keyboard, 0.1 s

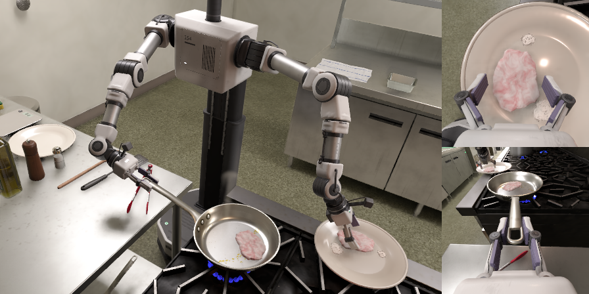R -174 789 939, 85 30 -43, -45 0 -89, 26. L 522 870 830, 60 78 -18, -32 2 -95, 95. Camera 917, 4 55 83, 100 -8 0

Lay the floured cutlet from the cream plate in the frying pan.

R> x10 L> f2
